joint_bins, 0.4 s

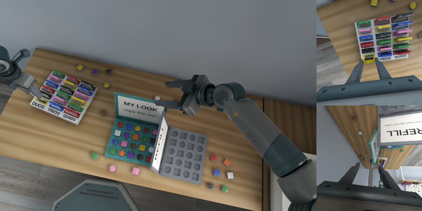R joints 102 71 -108 111 -58 46 135, 585 -278 283, 24 67 -70, -94 34 0, 74. L joints 75 49 -88 106 79 -84 44, 571 275 105, -1 -1 -100, -24 -97 1, 45. Torso joints 710. Camera 251 -254 978, 38 -2 -93, 14 -99 7

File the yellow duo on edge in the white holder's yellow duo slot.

128 128 128 128 128 128 128 147 121 125 119 121 119 139 128 78 128
